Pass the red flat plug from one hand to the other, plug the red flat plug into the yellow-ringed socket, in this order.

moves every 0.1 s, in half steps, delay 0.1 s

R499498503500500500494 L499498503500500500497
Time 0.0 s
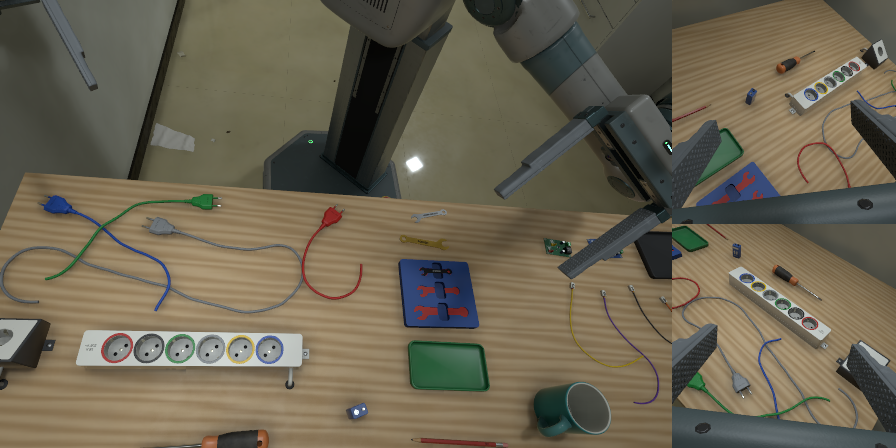C561 R416610346548554431420496440128e394621462 L576598303435561454425461553128e665624359

R524510504502508499500 L496500504503502501500
R563530504506520499495 L490506507505502502496
R598550507509532500500 L487510509508504503500
R616556509511538499494 L482512509508504503497
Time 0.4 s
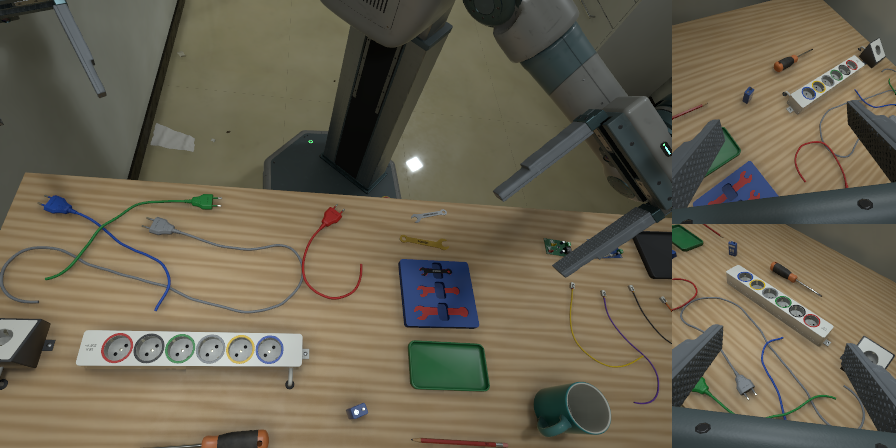C561 R424614346542556429415498448117e395624464 L575599304435561456426459553121e665624359

R621560509511540499500 L482512509509504504500
R621560509512538496494e533548472 L480512510511504504496
R621560509512538496500 L480514510511506504500
R622560510512540496494 L480514510511506504497
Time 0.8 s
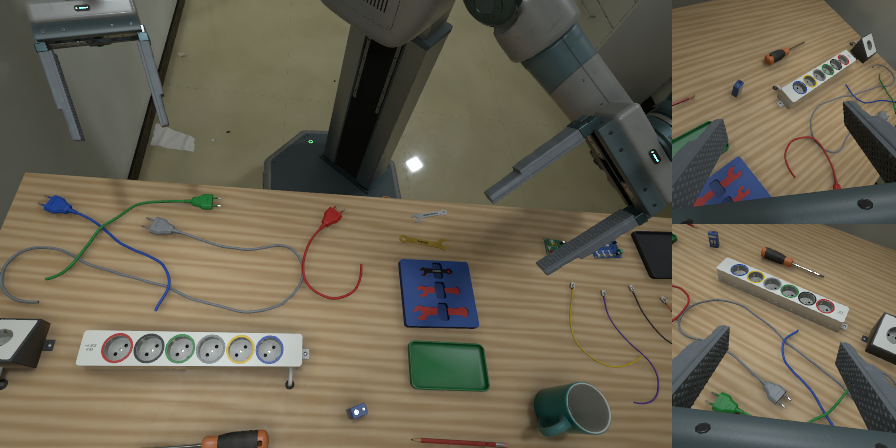C561 R444625347526561425405502469105e399632462 L572601305432563462428455553114e664624358

R622558510513540498500 L480514510509506504500
R620558511513540498495 L480512510509504504496
R620558511513540498500 L480512510511504504500
R620560511513540498494 L480512510510504502497
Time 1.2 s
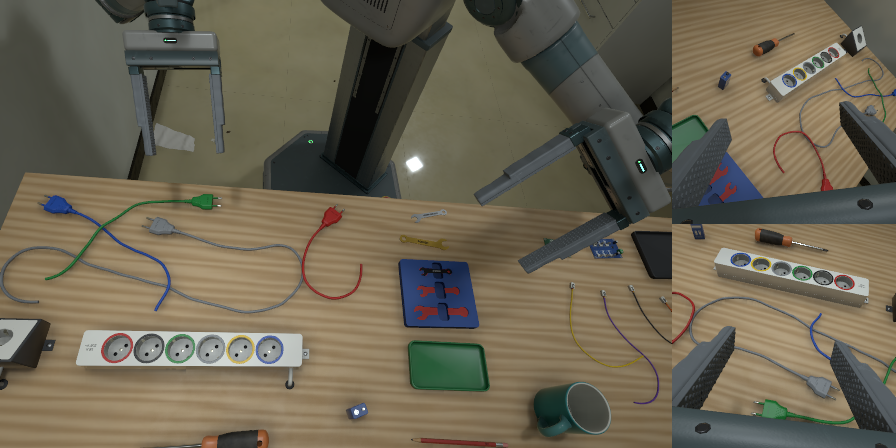C561 R464635348509566426400504492094e411640448 L568604306430563467431450552107e664624358

R621558513513540498500e588518391 L480512510510506502500
R621558513513540498494e575486386 L482512509509506504496
R619558514511540499500e570458382 L482514509509506504500
R620560516513540498494e579450377 L480514510509504504497
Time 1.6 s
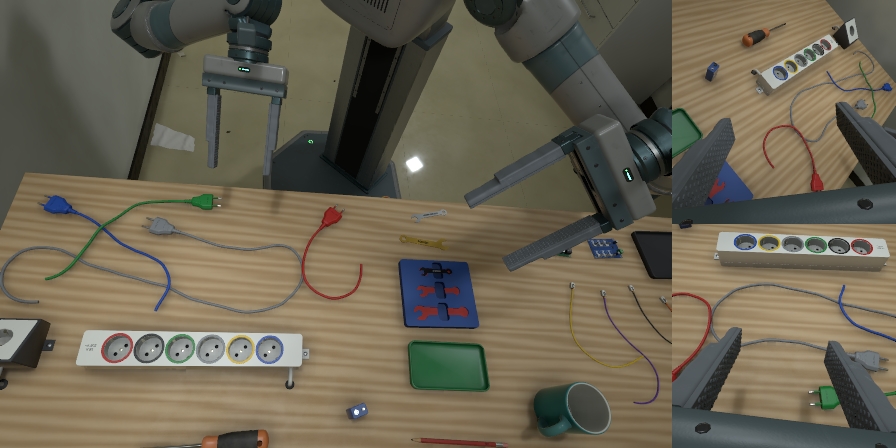C561 R484646349493571430401505515082e424641429 L565607307428564473433446551100e664623358

R620560516513540500500e594446375 L480512510511504504500
R620560516513540500495e606440377 L480512510511504504496
R620560516513540498500e612414376 L480512510511506504500
R621560518513540498494e619396380 L480512510511506504497
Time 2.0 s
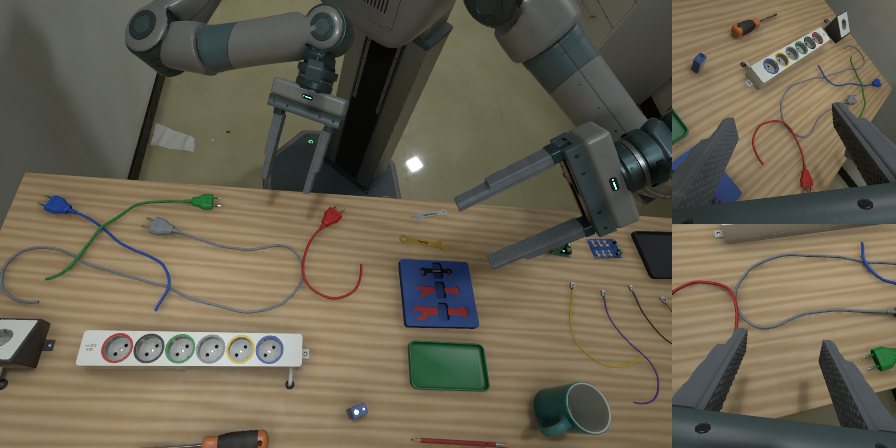C561 R505656351478576439408503538071e441631409 L562609308426564479436441549093e664623357

R619560518513540498500e631398391 L480510510509506504500
R619560518514540497500e644422412 L480512510509504504500
R596546517512534496500e621452442 L485508510508504503500
R560526512 L490504507
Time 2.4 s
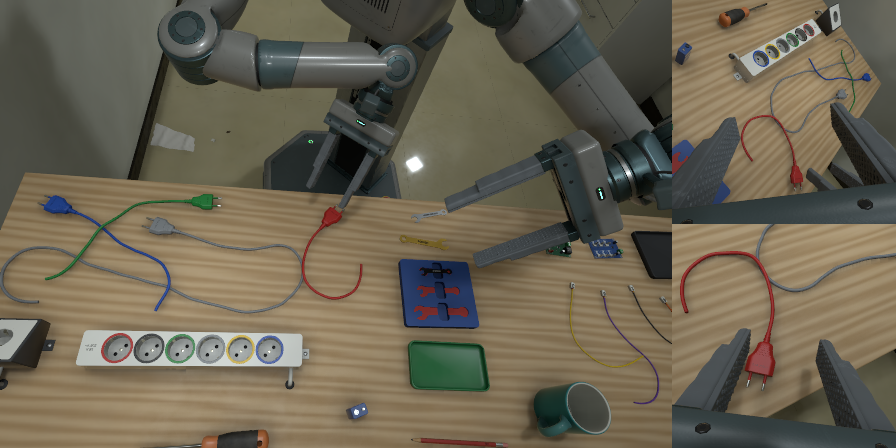C561 R524666353465580451418500558065e463617393 L559612309424563485438437547090e664623356

hold
hold
hold
hold
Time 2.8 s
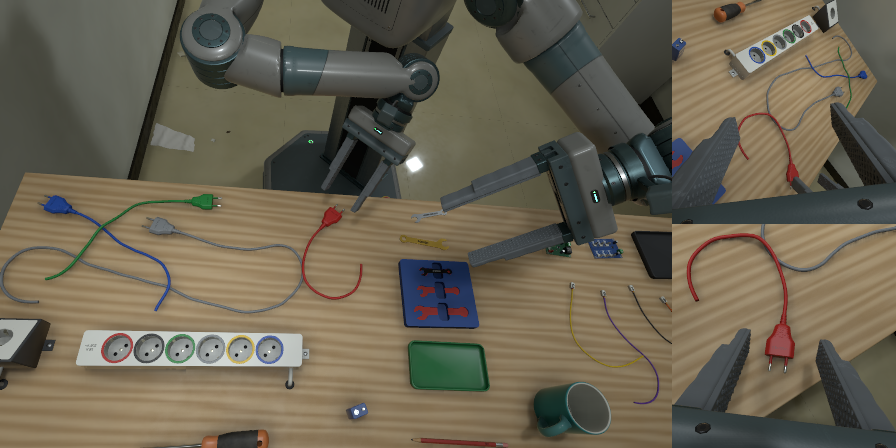C561 R527668354464581453421500561065e467616391 L558612309424563486439437547090e664622356

hold
hold
L500496504
R500498504 L501496506
hold
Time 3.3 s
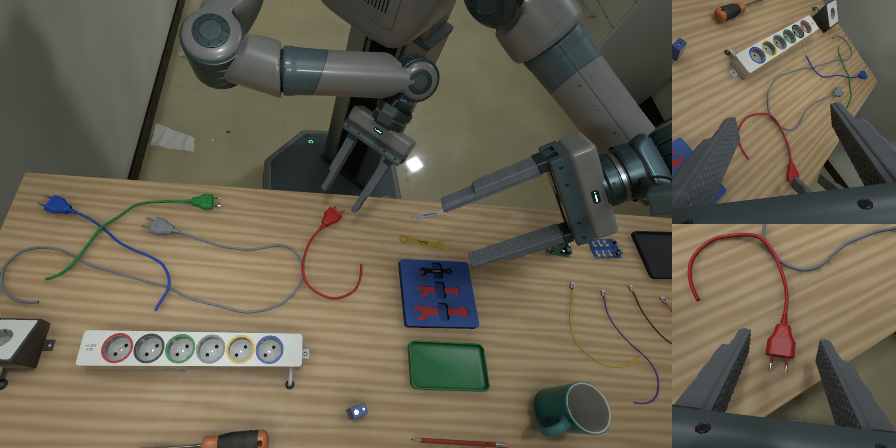C561 R527668354464581453421500561065e467616391 L558612309424563486439437547090e664622356

hold
hold
R498500501
R496520496e498488496
R493540490e499478494
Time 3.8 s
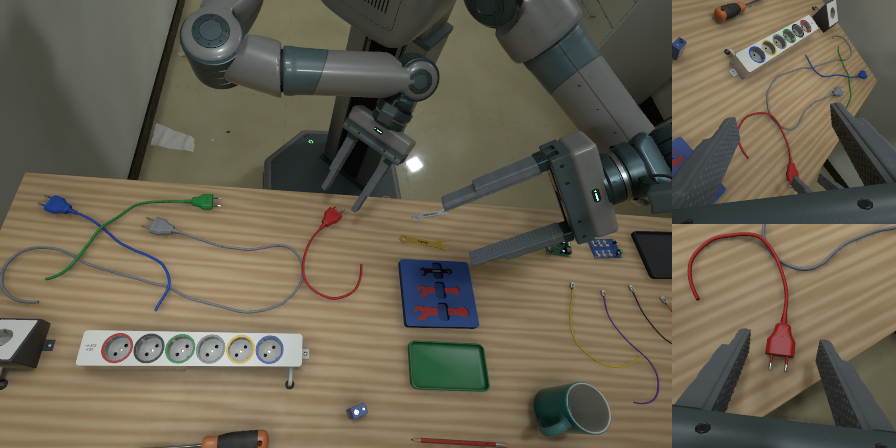C561 R527668354465581453421500561065e466616391 L559612310424563486439437547090e664623356

R489552488499500503500e500470491
R489550488e502470490
R491544491e502484495
R493534495e499494498
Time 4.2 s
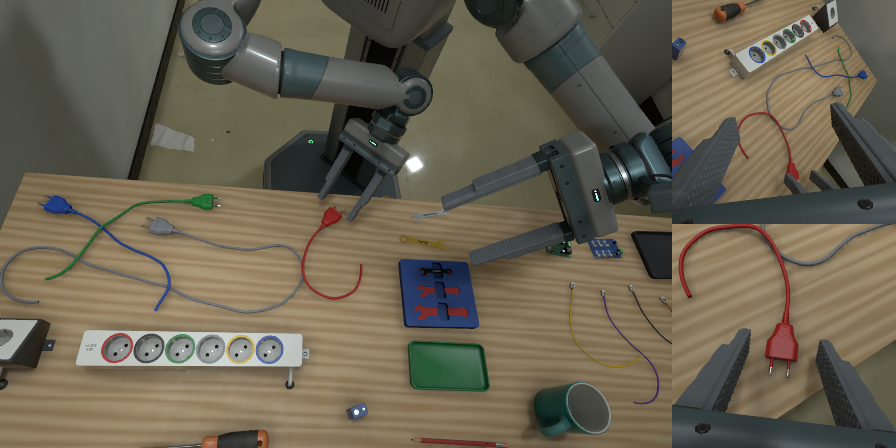C561 R526676352463580453421499561065e466611390 L559612310424563486439437547090e664623356

R496522497
hold
hold
R499500503499500498460
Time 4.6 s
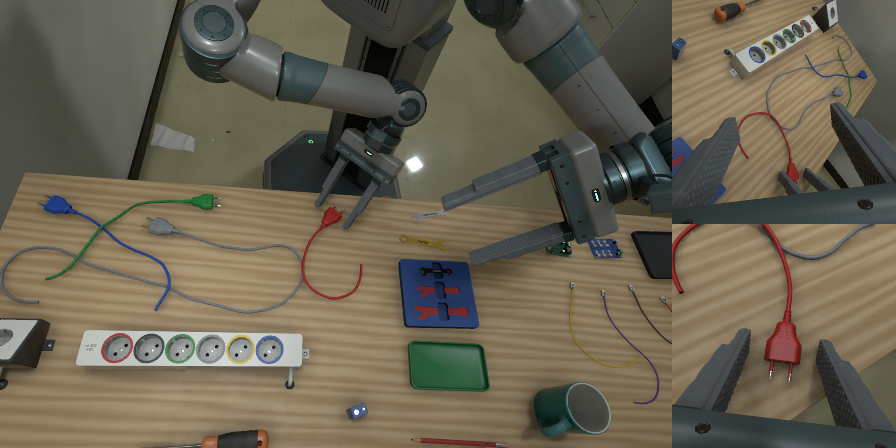C561 R525680351463580453421499561065e466612390 L559612310424563486439437547090e664623356

R499498503499500498460
R499498503500500500460
hold
hold
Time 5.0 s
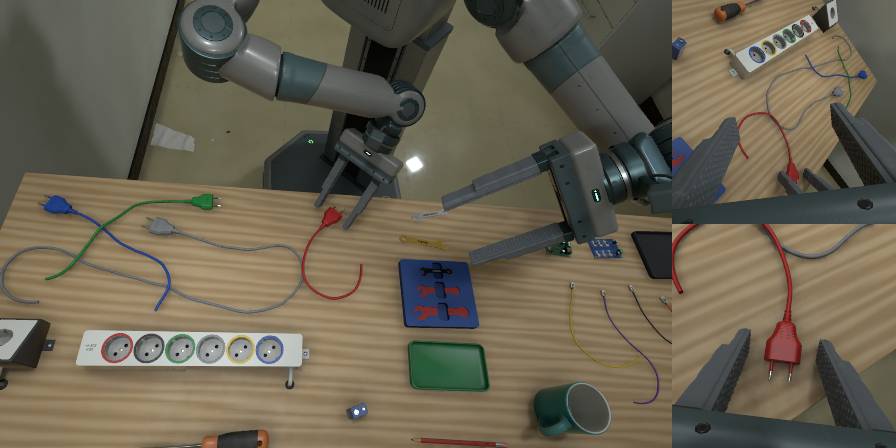C561 R525680351464581453421500561065e466612390 L559612310424563486439437547090e664623356

R499498503500500500460
R499498503500500500490
R499498503500500500490
R499498503500500500490
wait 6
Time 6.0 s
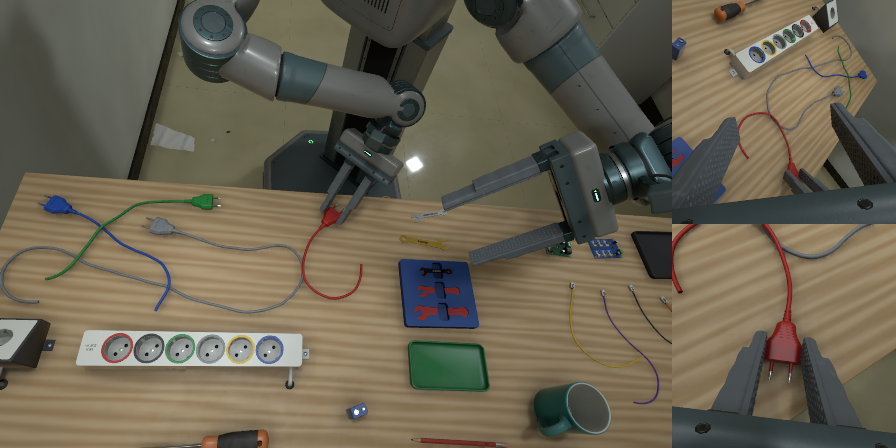C561 R525680351464581453421499561034e466612390 L559612310424563486439437547090e664623356

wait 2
R500452496496492497500 L488506508505502502494
R498412487491484496500 L477514512511504504489
R496396475487474491500 L467520514516508505500
R496408466483466488500 L465522515517508507494
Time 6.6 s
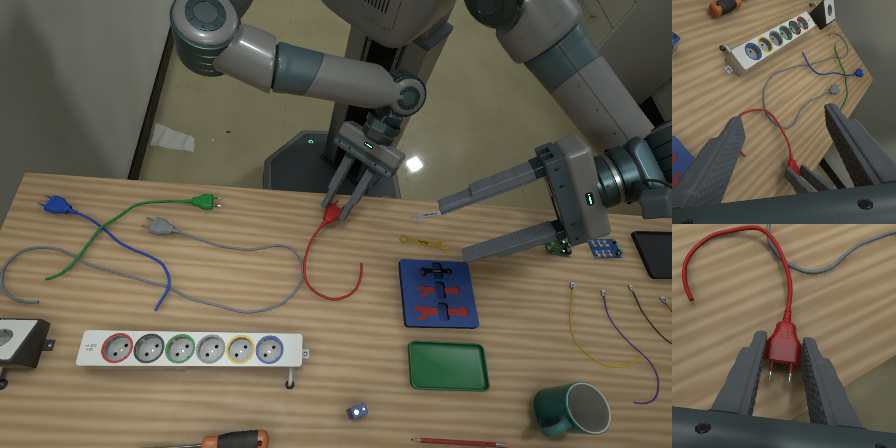C561 R525670349469580448416504555034e461605390 L556614311423563491441434545079e663622355

R496426462480460488500 L465524515517508507500
R498436461478458487500 L466524517519508506494
R499442462478458487500 L466522517519508506500
R499444462478458487500e410464534 L466522517519508506495
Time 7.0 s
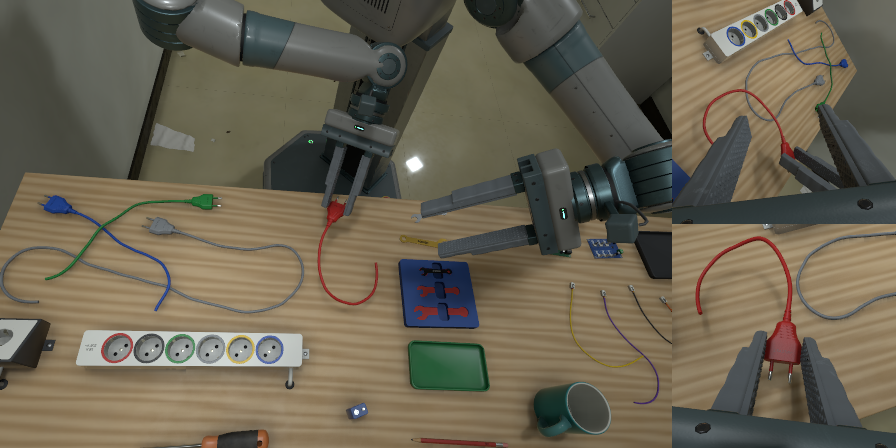C561 R524660343486575436408514536034e452599392 L551618313420561500445428541067e663622354

R499444462478456487500e411468540 L463522516517508507500e496488488
R497444463478456487500e411472545 L465522515517508507494e495488487
R498442465478456487500e413482550 L465522515517508507500
R499444467477456485500e415486554 L466522517519510506495
